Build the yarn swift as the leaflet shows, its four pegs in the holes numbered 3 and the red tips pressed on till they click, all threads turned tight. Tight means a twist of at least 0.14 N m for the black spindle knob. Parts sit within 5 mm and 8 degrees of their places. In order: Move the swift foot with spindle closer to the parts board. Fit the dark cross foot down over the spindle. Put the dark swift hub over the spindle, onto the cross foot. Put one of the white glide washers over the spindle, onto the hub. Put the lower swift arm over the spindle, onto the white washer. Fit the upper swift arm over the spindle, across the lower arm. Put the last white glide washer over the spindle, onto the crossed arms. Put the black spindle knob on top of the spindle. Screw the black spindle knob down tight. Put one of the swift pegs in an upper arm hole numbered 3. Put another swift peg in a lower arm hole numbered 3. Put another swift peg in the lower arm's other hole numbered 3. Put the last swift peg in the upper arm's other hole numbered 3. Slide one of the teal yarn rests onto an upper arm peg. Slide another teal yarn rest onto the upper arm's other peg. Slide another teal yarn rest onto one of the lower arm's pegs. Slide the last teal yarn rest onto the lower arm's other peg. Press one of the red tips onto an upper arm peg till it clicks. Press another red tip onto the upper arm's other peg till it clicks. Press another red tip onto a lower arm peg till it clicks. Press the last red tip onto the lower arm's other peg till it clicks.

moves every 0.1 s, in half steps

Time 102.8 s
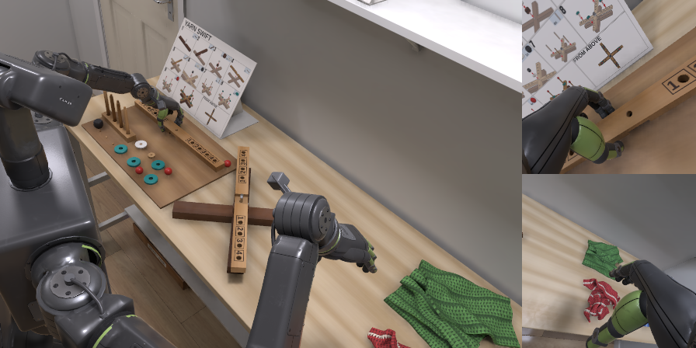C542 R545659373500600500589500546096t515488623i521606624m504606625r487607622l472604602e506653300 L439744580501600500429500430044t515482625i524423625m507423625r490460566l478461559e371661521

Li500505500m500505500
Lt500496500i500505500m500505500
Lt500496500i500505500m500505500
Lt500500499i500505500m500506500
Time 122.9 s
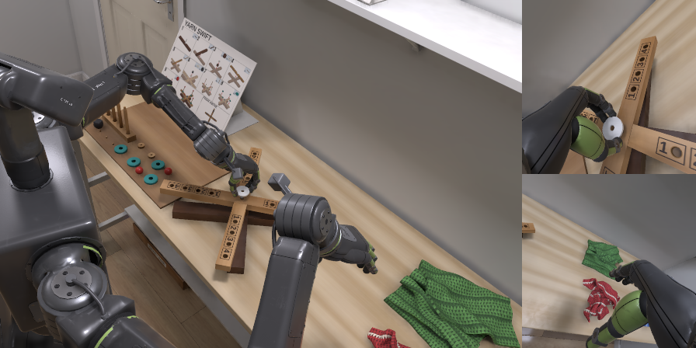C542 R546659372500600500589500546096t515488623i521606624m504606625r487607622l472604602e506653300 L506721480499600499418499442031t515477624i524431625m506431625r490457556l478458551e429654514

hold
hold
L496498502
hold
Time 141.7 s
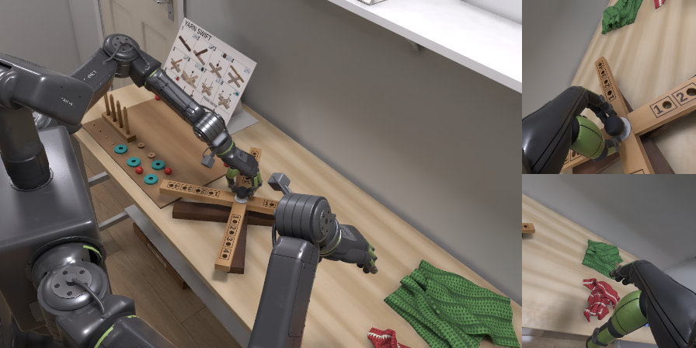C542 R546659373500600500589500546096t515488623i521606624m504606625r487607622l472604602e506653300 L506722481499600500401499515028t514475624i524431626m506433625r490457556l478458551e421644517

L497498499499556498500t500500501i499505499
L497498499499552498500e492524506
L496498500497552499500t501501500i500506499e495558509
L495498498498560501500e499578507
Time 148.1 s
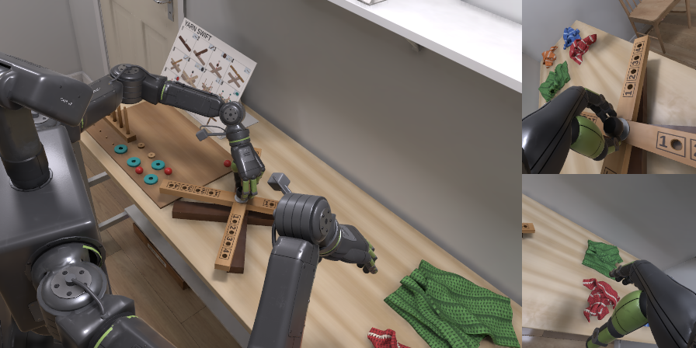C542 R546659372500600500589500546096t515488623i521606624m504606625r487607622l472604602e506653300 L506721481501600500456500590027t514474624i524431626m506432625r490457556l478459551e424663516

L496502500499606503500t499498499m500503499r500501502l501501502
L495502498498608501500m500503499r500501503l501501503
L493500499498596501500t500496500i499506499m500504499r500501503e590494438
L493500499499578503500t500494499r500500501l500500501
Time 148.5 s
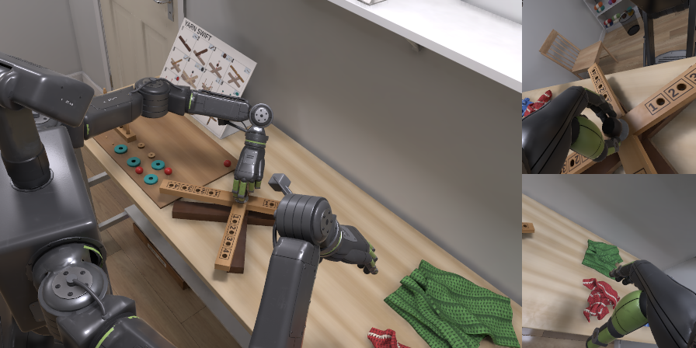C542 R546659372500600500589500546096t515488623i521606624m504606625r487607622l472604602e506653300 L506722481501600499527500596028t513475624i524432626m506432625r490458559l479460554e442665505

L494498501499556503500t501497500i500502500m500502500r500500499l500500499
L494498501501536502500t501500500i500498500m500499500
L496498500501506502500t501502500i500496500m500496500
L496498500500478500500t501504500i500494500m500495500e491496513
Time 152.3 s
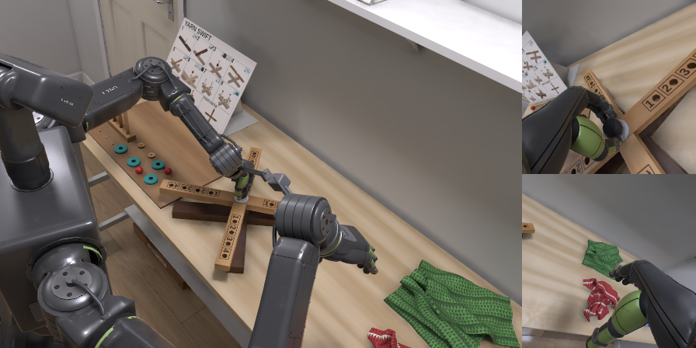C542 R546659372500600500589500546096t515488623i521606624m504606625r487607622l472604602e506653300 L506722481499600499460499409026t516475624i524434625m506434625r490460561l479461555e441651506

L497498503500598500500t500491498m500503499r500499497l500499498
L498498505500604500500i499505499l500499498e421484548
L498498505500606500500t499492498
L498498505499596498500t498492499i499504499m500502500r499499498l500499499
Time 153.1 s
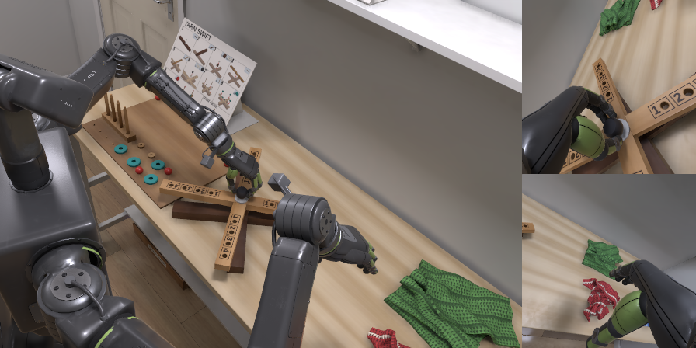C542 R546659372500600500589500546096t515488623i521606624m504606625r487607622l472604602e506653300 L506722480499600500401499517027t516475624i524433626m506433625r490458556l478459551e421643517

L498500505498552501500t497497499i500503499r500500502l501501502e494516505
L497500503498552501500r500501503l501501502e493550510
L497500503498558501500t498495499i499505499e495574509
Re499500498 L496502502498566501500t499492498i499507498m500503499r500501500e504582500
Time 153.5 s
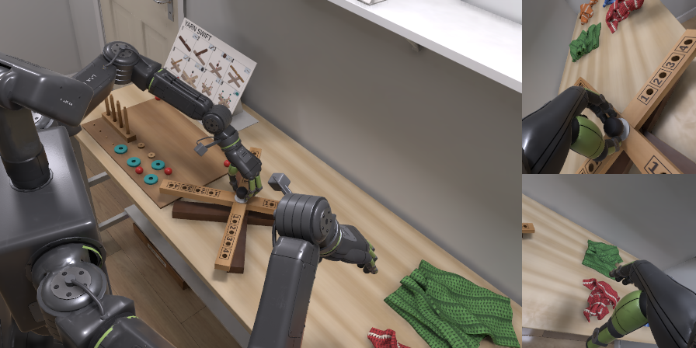C542 R546659372500600500589500546096t515488623i521606624m504606625r487607622l472604602e506653300 L506722481499600500413499549028t515475624i525432626m506433625r490458559l479459553e420651518

L494502501497572499500t500488497i498509498m500505499r500499498l500499499e518582492
L494500501496584502500l500499498
L494502501496598502500i498510498r500499498
L496502500498606501500t501490498m500506498r500499498
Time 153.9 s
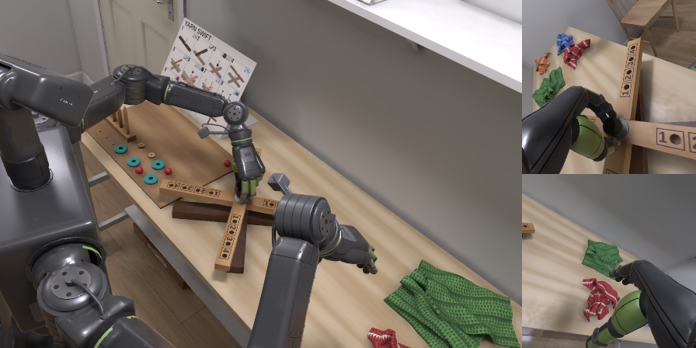C542 R546659372500600500589500546096t515488623i521606624m504606625r487607622l472604602e506653300 L506722481500600500464500593026t514473624i524432626m506432625r490457557l478459552e428664514

L493500499498606501500t502491498i499510498l500500499
L493500499498596501500t502492498i499508498
L493500499498580501500t502493499i499506499m500504499e572492442
L494500501501558502500t501496500i500502500m500501500
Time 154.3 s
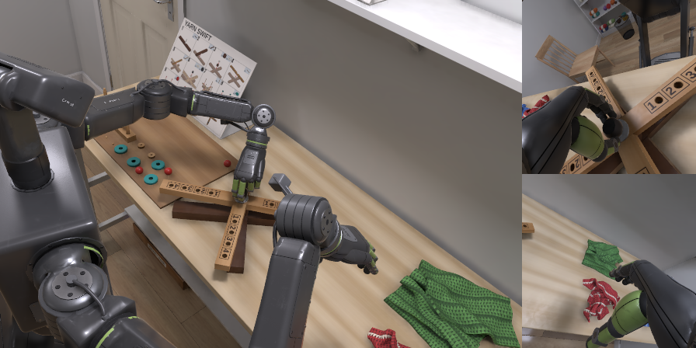C542 R546659372500600500589500546096t515488623i521606624m504606625r487607622l472604602e506653300 L506722481500600499526501597026t513475624i524433626m506434625r490457556l478459551e445665503

L494500501501538502500t500499500i500499500m500499500
L494500501501510502500t500501500i500497500m500497500
L495500503500480500500t501503500i500494500m500495500
L496500502500452500500t501503500m500495500e467498533
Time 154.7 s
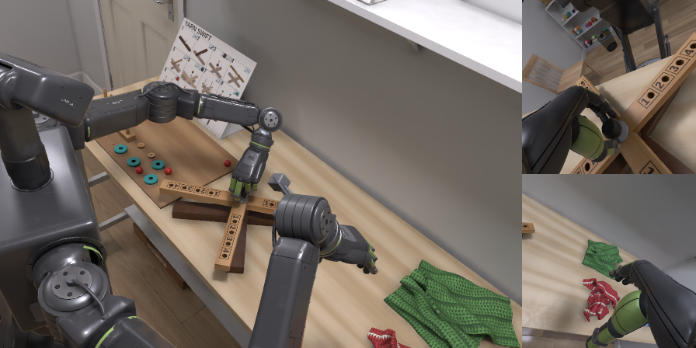C542 R546659372500600500589500546096t515488623i521606624m504606625r487607622l472604602e506653299 L506722481500600499541501591032t512477624i524430626m506431625r490457556l478459551e447665501

L498498501500432500500
L498496501502416499500t501501500i500498500m500498500r500502504l501502502
L498496501502402499500t501501500r500501503l501502505
L499496503500396500500r500502507l500501504e413486551
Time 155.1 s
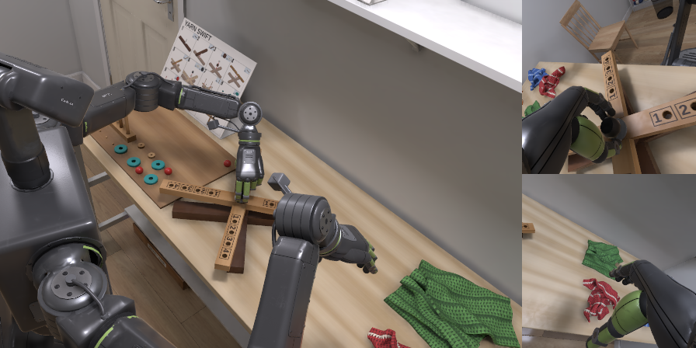C542 R546659373500600500589500546096t515488623i521606624m504606625r487607622l472604602e506653300 L506722481499600500482500598038t514479624i524426626m506427625r490458559l478460553e432665512

L501496502499394498500t501501500m501499500l500500503
L500494500501406497500r500500504l500500502e441462530
L499496498501422497500r500500502
L500496500501432497500r500500502l500500502
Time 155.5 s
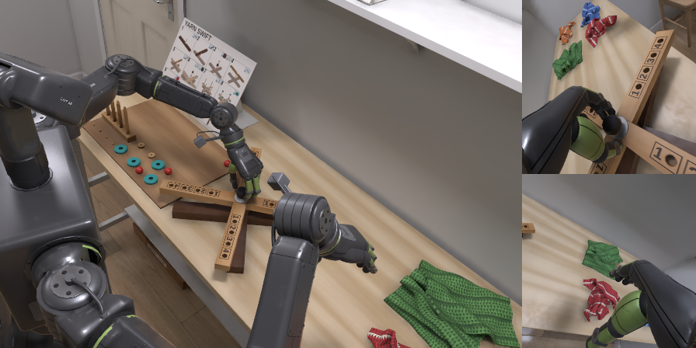C542 R546659373500600500589500546096t515488623i521606624m504606625r487607622l472604602e506653299 L506722481499600500424499565039t514480624i524426626m507426625r490459564l478460557e420657519

L500498500499436498500e486462504
L499496498499438498500l501500502
L497496499500438500500r500501501e505470497
Re499494498 L499494498500438500500
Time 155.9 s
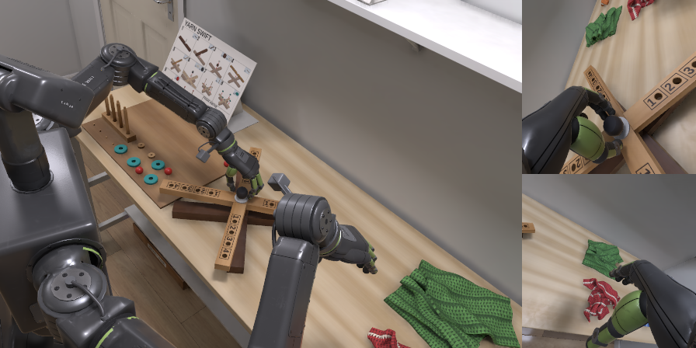C542 R546659373500600500589500546096t515488623i521606624m504606625r487607622l472604602e506653300 L505722481499600499403499524039t515480624i524426626m507426625r490459565l479461559e418650519

L500498500500434500500e517498494
L498502501500424500500
L502492499501416497500
L499498498501406497500e560512472
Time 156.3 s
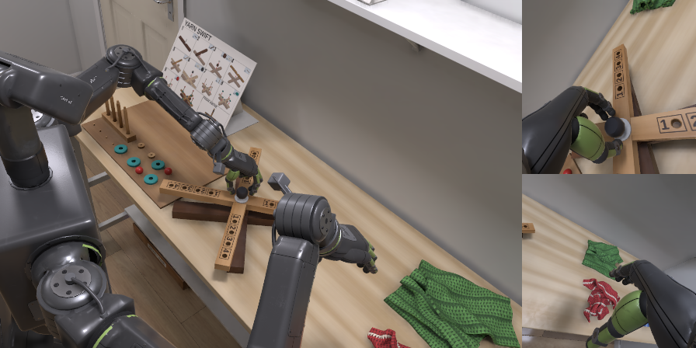C542 R546659373500600500589500546096t515488623i521606624m504606625r487607622l472604602e506652299 L506722481499600499405499470039t515480624i524426626m507426625r490460566l479461559e423652517

L499496498502396499500
L497496497500394500500
L498496496500396500500e578512450
L497500497501410502500
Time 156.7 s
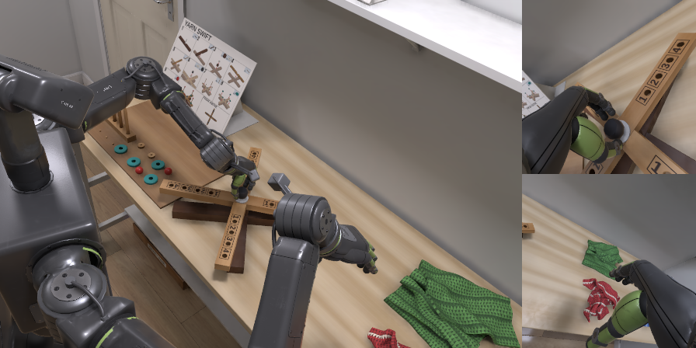C542 R546659372500600500589500546096t515488623i521606624m504606625r487607622l472604602e506653300 L506722481501600499452499412039t515480624i524426626m507426625r490460566l479461559e438654509

L497500497501428502500t500496500i500507499m500505500
L493502499499450503500
L496498500499468503500t500496500m500505500
L496498502t500499500i500499500m500501500
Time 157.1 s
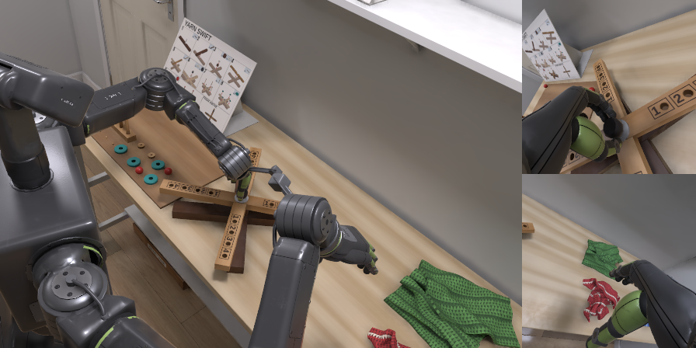C542 R546659372500600500589500546096t515488623i521606624m504606625r487607622l472604602e506653300 L506722481500600499490499400031t515477624i524432625m507431625r490460566l479461559e446657502

L496500502500496500500t501487497i499506499m499505498r500499499l500500499
Lt502480495i499509498m499509497r500500497l500500497
L498498501t502485497i499507499m500506498
L498498501500504500500t502483496i499508498m500506498r500500497e502490499
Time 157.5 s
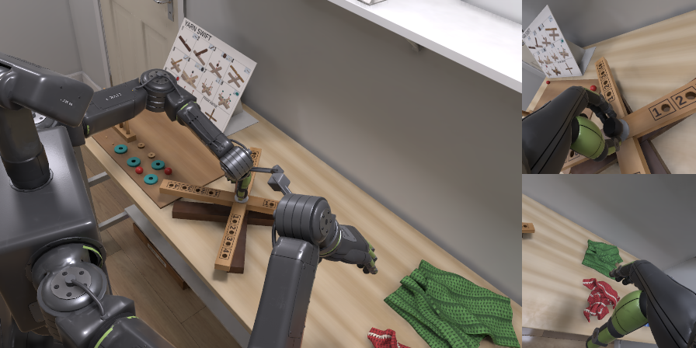C542 R546659372500600500589500546096t515488623i521606624m504606625r487607622l472604602e506653300 L506722481500600499492499400027t515475624i524433625m506433624r490460564l479460557e446657502

L498498501500518500500t502482495i498509498m500506498r500500497l501499498
L499498503500534500500t501484496i499508498m500505498l501499498
L499498503499556498500t501486496i499507498r500500497l501499498
L500498504499576498500t501488497i499506498m500504499r500500497l500500498
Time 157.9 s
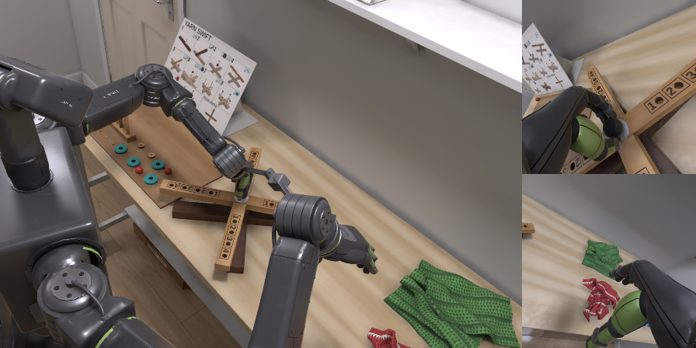C542 R546659372500600500589500546096t515488623i521606624m504606625r487607622l472604602e506653300 L506722481499600499468499405027t515474624i524433625m506433624r490460561l479460554e442655506

L500498504500590500500t501487497l500500498e439482544
L500498504500600500500t501486496r500499497l500500498
L500498504500606500500t501484496i499507499l500499498
L498498505501606497500m500504498e425486537
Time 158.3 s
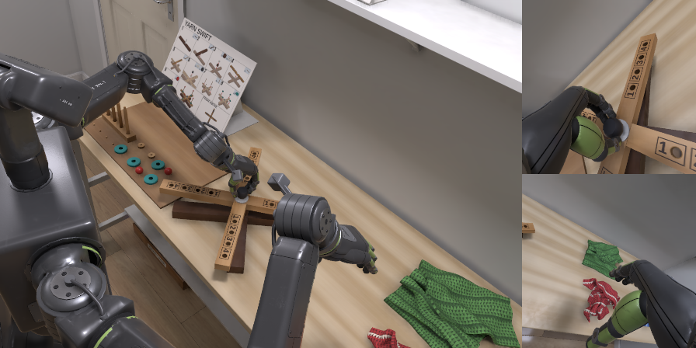C542 R546659372500600500589500546096t515488623i521606624m504606625r487607622l472604602e506653300 L506722480498600499418498442027t515475624i523433625m506433624r490460558l479459552e428653515

L498498505499592498500t501483495i499507498m500505498r499499499
L497500503500580500500t500484496e469472510
L497500503500572500500t500486497m500504499r499498499
L497498503498566501500
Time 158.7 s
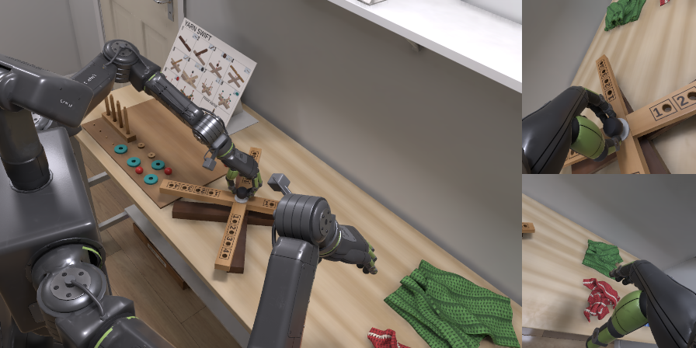C542 R546659372500600500589500546096t515488623i521606624m504606625r487607622l472604602e506653300 L506722480499600500401499511027t515474624i524432625m506433624r490458556l478459551e420647518

L499500503498560501500t500484496i499509498m500506498
L499500503497556499500t499485496m500506498e497526503
L499500503497560499500t499486496i499508498m500505498e498558505
L496500502498566501500e506576499
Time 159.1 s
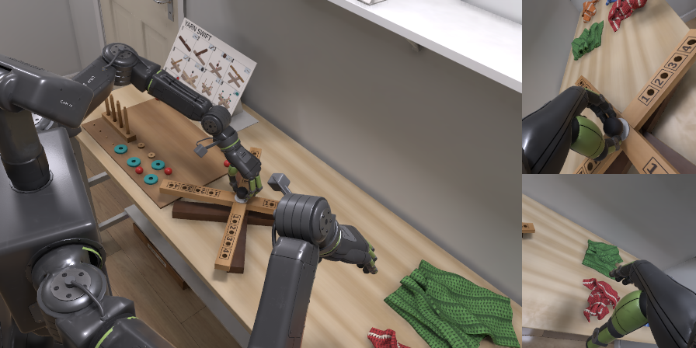C542 R546659372500600500589500546096t515488623i521606624m504606625r487607622l472604602e506653300 L506722481500600500415500552027t515474624i524432625m506433624r490457556l478458551e419653519

L496500502498572501500t499487496e515578491
L496500502498582501500t499488497
L496502500496594502500t499487497i499509498
L496502500496606502500t500485496i499510497m500507498
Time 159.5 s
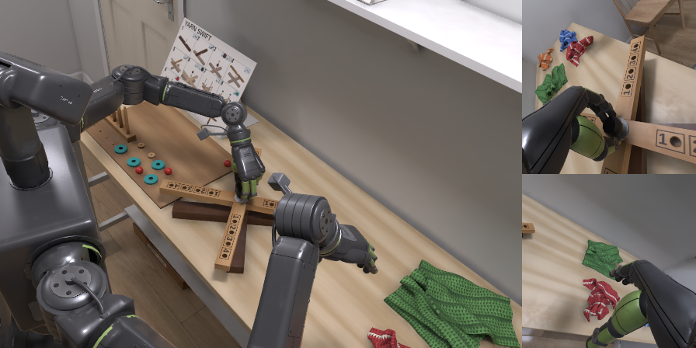C542 R546659373500600500589500546096t515488623i521606624m504606625r487607622l472604602e506652299 L506722481500600500451500587027t515473624i524431625m506432624r490457556l478458551e427665515

L495500498498608501500
L495500498498598501500m500508498e590496438
L495500498499584503500
L495498498499564503500t501492498i499505499m500504499
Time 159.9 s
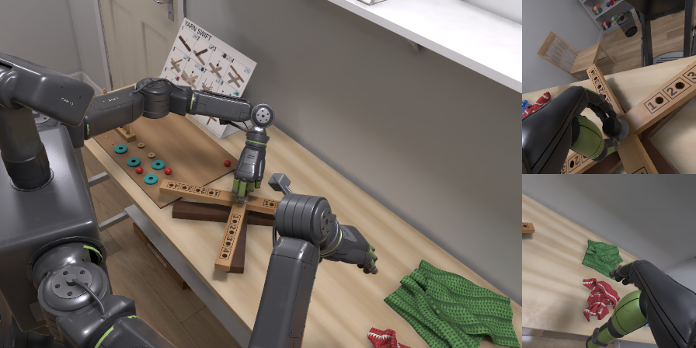C542 R546659372500600500589500546096t515488623i521606624m504606625r487607622l472604602e506653299 L506722481500600499530500596026t513473624i524433625m506432624r490457556l478458551e444665503

L493498499499544503500t501500500i500499500m500499500
L493500499500516500500t500502500i500497500m500497500
L495500498500486500500t500503500i500495500m500495500e491498509
L496500500501458502500
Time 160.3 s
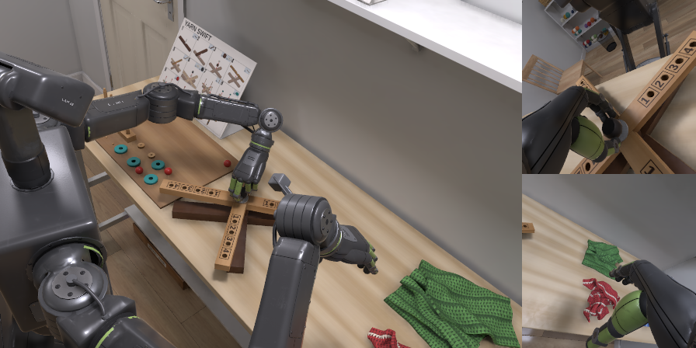C542 R546659372500600500589500546096t515488623i521606624m504606625r487607622l472604602e506653299 L506722481500600499542501591032t513477624i524430625m506430625r490457556l478458551e447665500

L496498502501436502500i500498500m500498500
L497498503502418499500e433498555
L499496503502404499500t501502500i500499500r500500503l500500503
L498496501499396498500t502502501m500499501r500501504l500501503
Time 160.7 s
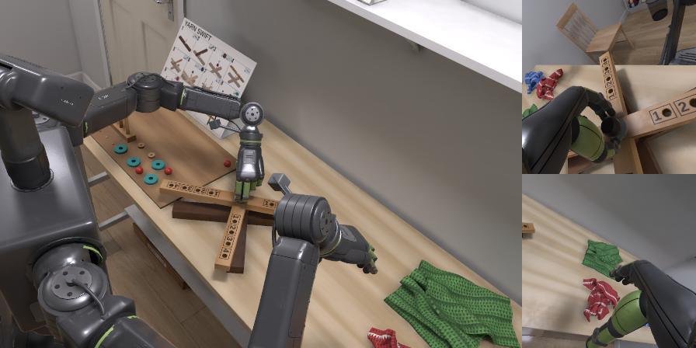C542 R546659372500600500589500546096t515488623i521606624m504606625r487607622l472604602e506653300 L506722481499600501486499599035t513478624i524428625m506428625r490457557l478459552e434664511

L498496501499396498500i500499501r500502507l501502506e417480545
L498496501501402497500
L500494500501418497500t501501500r500500503l500500503e461458520
L500498500499428498500r500500502l500500502
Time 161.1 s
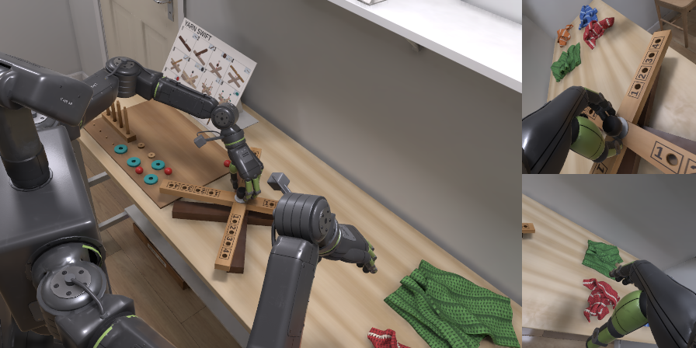C542 R546659373500600500589500546096t515488623i521606624m504606625r487607622l472604602e506653300 L506722481499600500426499567038t515480625i524427626m506426626r490459563l479460557e420658518

L500498500500432500500r500500502l500500502
L499494498502436499500e498458501
Re500494500 L497496499501440497500
L500496500499440498500r500501501e507482497
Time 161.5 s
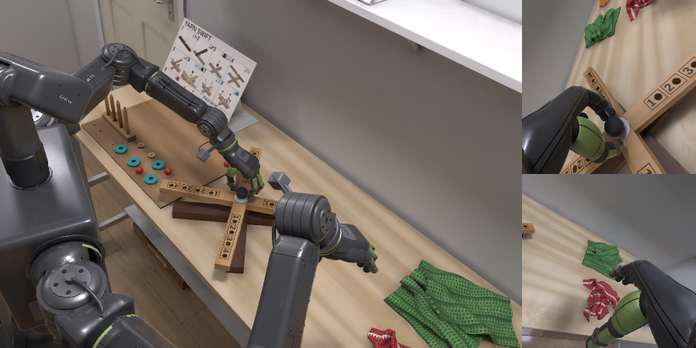C542 R546658373500600501589499546096t515488623i521606624m504606625r487607622l472604602e506652299 L506721481500600500403500526039t515480624i524427626m506426626r490459565l478460559e418651519

L496502502500434500500
L500492500501424497500
L499496498499416498500
L501498497499406498500e557512476
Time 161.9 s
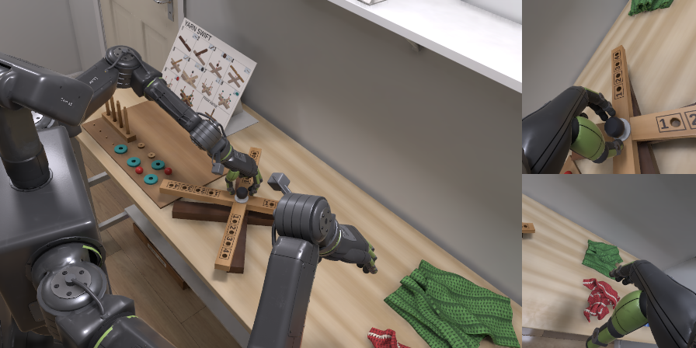C542 R546659373500600500589500546096t515488623i521606624m504606625r487607622l472604602e506653300 L506722481500600499404499472039t515480624i524427626m506427626r490460566l478460559e423652517

L499498498500398500500
L499498498500394500500e584512452
L497498497501394502500
L495498498501408502500
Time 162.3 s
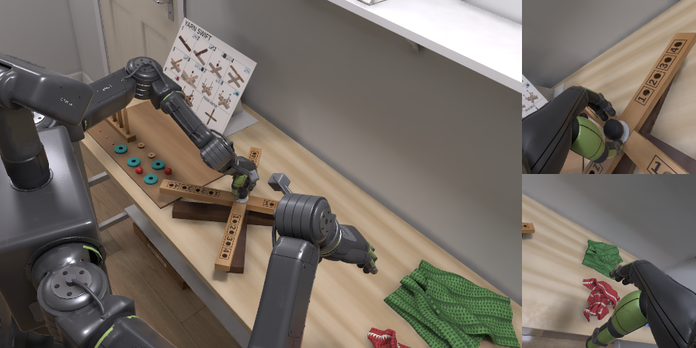C542 R546659372500600500589500546096t515488623i521606624m504606625r487607622l472604602e506653300 L506722481500600499450499413039t515480624i524427626m506427626r490460566l478460559e438655509

L495500498501426502500t500495500i500506500m500505500e553514458
L495502498499448503500
L496500500501468502500t500495500m500505500
L496498502500484500500i499503499m500502499
